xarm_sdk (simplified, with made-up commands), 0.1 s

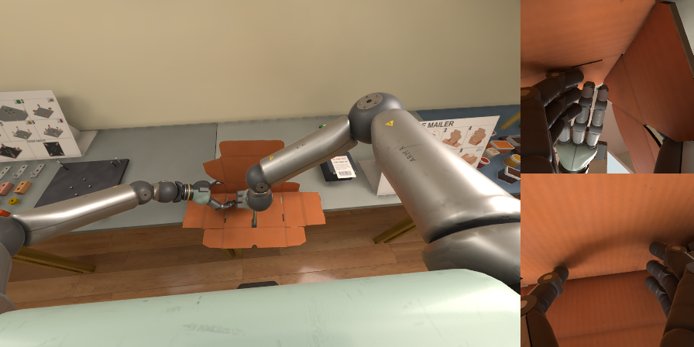R 487 -7 25, 45 7 -89, 2 100 9, 92, tips 0 -56 145, 23 55 146, 0 54 147, -23 54 146. L 513 89 44, 17 -86 -48, 95 1 33, 60, tips 0 40 144, 23 -35 145, 0 -38 147, -23 -38 147. Base. Head -5 54. Camera 122 -5 714, 58 -5 -81, -8 -100 0
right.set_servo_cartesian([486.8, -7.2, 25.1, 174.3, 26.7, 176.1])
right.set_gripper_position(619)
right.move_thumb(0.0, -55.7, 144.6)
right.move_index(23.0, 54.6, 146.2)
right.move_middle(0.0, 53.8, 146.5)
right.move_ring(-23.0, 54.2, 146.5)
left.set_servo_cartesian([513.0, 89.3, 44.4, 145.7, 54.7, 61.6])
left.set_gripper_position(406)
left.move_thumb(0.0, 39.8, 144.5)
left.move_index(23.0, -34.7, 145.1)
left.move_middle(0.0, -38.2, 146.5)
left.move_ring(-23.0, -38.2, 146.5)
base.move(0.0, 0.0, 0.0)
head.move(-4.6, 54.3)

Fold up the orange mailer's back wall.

right.set_servo_cartesian([477.3, -12.8, 31.1, 173.7, 25.1, 179.4])
right.set_gripper_position(544)
right.move_thumb(0.0, -48.7, 144.6)
right.move_index(23.0, 48.7, 146.2)
right.move_middle(0.0, 47.8, 146.5)
right.move_ring(-23.0, 48.2, 146.5)
left.set_servo_cartesian([512.6, 91.7, 32.3, 144.6, 54.0, 61.1])
left.set_gripper_position(390)
left.move_thumb(0.0, 37.6, 144.1)
left.move_index(23.0, -41.7, 148.1)
left.move_middle(0.0, -37.4, 146.8)
left.move_ring(-23.0, -37.4, 146.8)
